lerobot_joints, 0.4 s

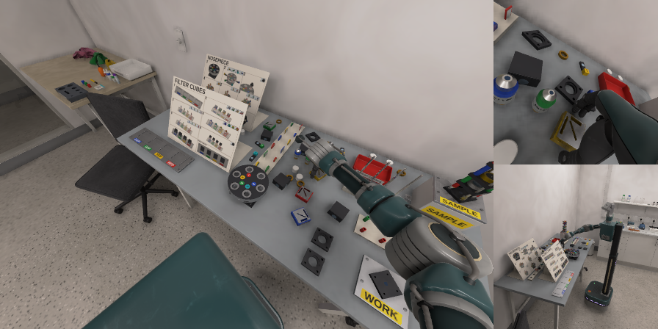R joints 71 -5 -94 59 36 -73 85, 634 160 23, 1 0 -100, 99 -17 1, 65, tips 15 7 124, 24 87 126, 6 87 125, -10 40 66, -21 39 60. Torso joints 755. Base. Head 47 51. Camera 107 55 610, 43 46 -78, 73 -68 0
{"j1.pos": 71.3, "j2.pos": -5.0, "j3.pos": -93.6, "j4.pos": 59.0, "j5.pos": 36.4, "j6.pos": -72.5, "j7.pos": 85.5, "grip.pos": 68, "thumb_x.pos": 14.9, "thumb_y.pos": 6.6, "thumb_z.pos": 124.4, "index_x.pos": 23.8, "index_y.pos": 87.2, "index_z.pos": 125.6, "middle_x.pos": 6.3, "middle_y.pos": 87.0, "middle_z.pos": 125.3, "ring_x.pos": -9.7, "ring_y.pos": 40.4, "ring_z.pos": 66.4, "little_x.pos": -20.9, "little_y.pos": 38.7, "little_z.pos": 59.7, "t1.pos": 754.5, "forward.pos": 0.0, "left.pos": 0.0, "turn_left.pos": 0.0, "pan.pos": 46.8, "tilt.pos": 50.8}

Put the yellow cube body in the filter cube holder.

{"j1.pos": 71.0, "j2.pos": -5.3, "j3.pos": -93.7, "j4.pos": 58.5, "j5.pos": 36.1, "j6.pos": -72.2, "j7.pos": 85.5, "grip.pos": 62, "thumb_x.pos": 14.9, "thumb_y.pos": 11.6, "thumb_z.pos": 124.4, "index_x.pos": 23.8, "index_y.pos": 83.2, "index_z.pos": 125.6, "middle_x.pos": 6.3, "middle_y.pos": 82.0, "middle_z.pos": 125.3, "ring_x.pos": -9.8, "ring_y.pos": 40.5, "ring_z.pos": 66.4, "little_x.pos": -20.6, "little_y.pos": 38.6, "little_z.pos": 59.6, "t1.pos": 754.5, "forward.pos": 0.0, "left.pos": 0.0, "turn_left.pos": 0.0, "pan.pos": 46.8, "tilt.pos": 50.8}
